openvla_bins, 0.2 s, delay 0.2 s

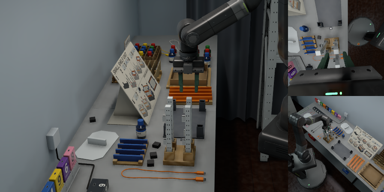R 168 -28 1591, 5 90 43, 99 2 -16, 44. Base. Camera 936, -5 -91 -42

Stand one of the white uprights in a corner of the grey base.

129 144 135 127 129 128 103 128 128 128
